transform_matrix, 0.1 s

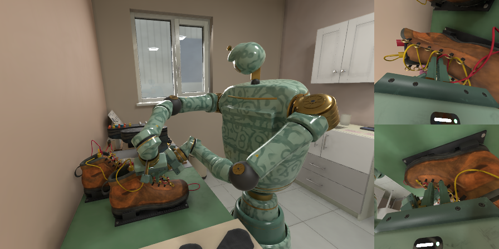R 534 -87 922, -18 -40 -90, 95 -29 -7, 14. L 509 -149 903, 85 -11 -51, -49 14 -86, 4. Base. Camera 710 511 1280, -47 -85 -22, -87 49 -3
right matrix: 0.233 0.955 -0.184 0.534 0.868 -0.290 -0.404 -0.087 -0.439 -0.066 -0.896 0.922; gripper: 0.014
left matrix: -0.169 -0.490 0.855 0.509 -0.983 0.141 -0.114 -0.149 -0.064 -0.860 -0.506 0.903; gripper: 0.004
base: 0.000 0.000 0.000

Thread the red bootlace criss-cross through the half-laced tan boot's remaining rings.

right matrix: 0.243 0.951 -0.189 0.534 0.863 -0.301 -0.406 -0.092 -0.443 -0.065 -0.894 0.912; gripper: 0.013
left matrix: -0.166 -0.491 0.855 0.514 -0.984 0.141 -0.110 -0.138 -0.067 -0.860 -0.506 0.901; gripper: 0.000
